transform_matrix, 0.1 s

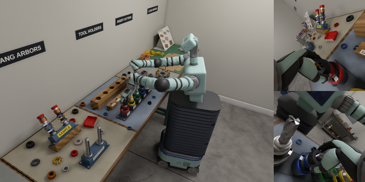R 474 79 132, 0 0 -100, -85 53 0, 46, tips 12 11 105, 20 70 106, 6 69 106. L 552 369 131, 0 0 -100, -37 -93 0, 46, tips 13 -9 105, 20 -68 106, 5 -68 106. Base. Camera 255 1501 1002, 15 -82 -55, -97 -22 6
right matrix: -0.534 -0.845 0.001 0.474 -0.845 0.534 -0.003 0.079 0.002 -0.002 -1.000 0.132; gripper: 0.046; thumb: 0.012 0.011 0.105; index: 0.020 0.070 0.106; middle: 0.006 0.069 0.106
left matrix: 0.929 -0.369 0.000 0.552 -0.369 -0.929 0.000 0.369 0.000 0.000 -1.000 0.131; gripper: 0.046; thumb: 0.013 -0.009 0.105; index: 0.020 -0.068 0.106; middle: 0.005 -0.068 0.106
base: 0.000 0.000 0.000

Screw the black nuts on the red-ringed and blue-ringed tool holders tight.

right matrix: -0.827 -0.563 -0.002 0.474 -0.562 0.827 -0.004 0.079 0.004 -0.002 -1.000 0.131; gripper: 0.028; thumb: 0.014 0.031 0.101; index: 0.019 0.059 0.104; middle: 0.005 0.058 0.103
left matrix: 0.729 -0.684 -0.001 0.552 -0.684 -0.729 -0.001 0.369 0.000 0.002 -1.000 0.131; gripper: 0.029; thumb: 0.013 -0.026 0.103; index: 0.019 -0.061 0.105; middle: 0.005 -0.059 0.104
base: 0.000 0.000 -0.001
